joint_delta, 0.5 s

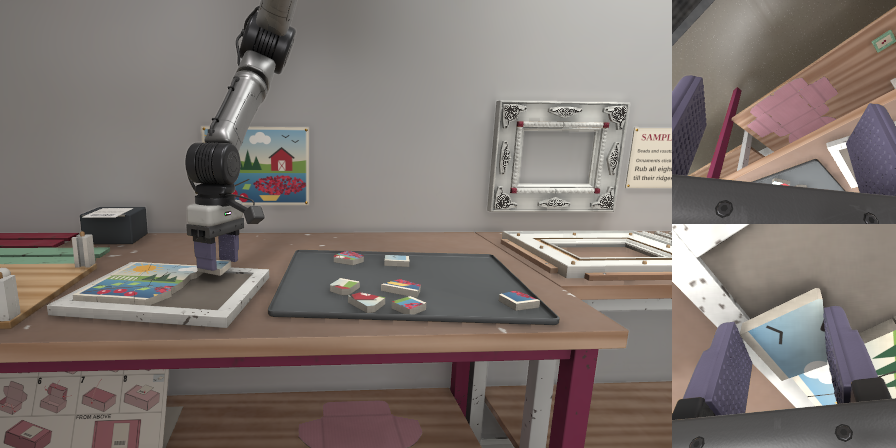R joints -34 51 -24 101 29 -49 102, 126 -410 50, 0 0 -100, 94 34 0, 50. L joints 48 -2 -61 69 40 -96 56, 525 -64 276, 0 0 -100, 0 -100 0, 94. Torso joints 677. Base. Camera 530 309 292, -68 -70 -21, -71 70 1

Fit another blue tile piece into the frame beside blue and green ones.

R517486491473501504487498 B500500500
